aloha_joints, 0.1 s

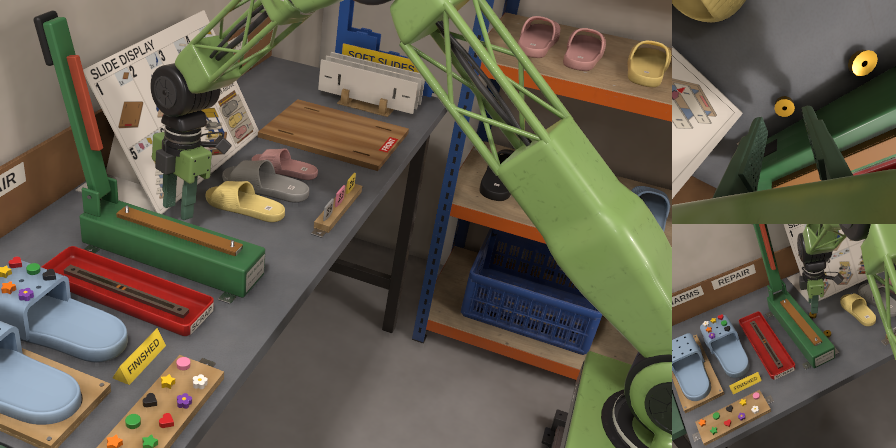R joints 10 46 90 7 43 -85, 936 -130 45, 3 8 -100, -94 35 0, 42. Torso joints 566. Camera 258 909 834, 28 -79 -54, -92 -39 10
[0.170, 0.810, 1.575, 0.125, 0.747, -1.479, 0.41, 0.566]

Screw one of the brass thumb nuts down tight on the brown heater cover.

[0.171, 0.824, 1.576, 0.133, 0.739, -1.575, 0.41, 0.567]
